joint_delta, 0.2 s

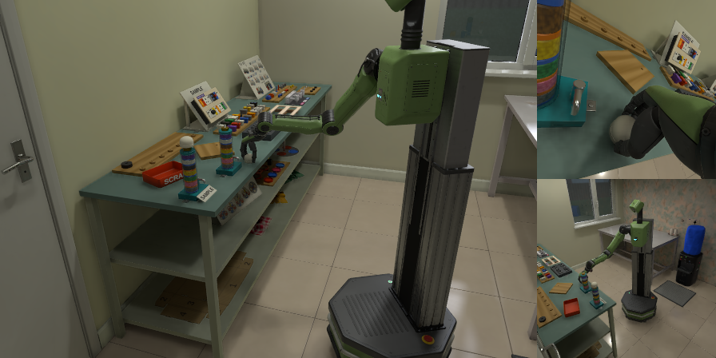R joints 19 31 75 -74 54, 540 -479 17, 0 0 -100, 51 -86 0, 42, tips 15 18 124, 24 75 125, 5 75 125, -10 43 56. Torso joints 727. Base. Camera 715 1330 741, -13 -90 -42, -99 15 -2

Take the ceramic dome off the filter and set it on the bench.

R502500499499499494t500500500i500501500m500500500r500500500 B500500500
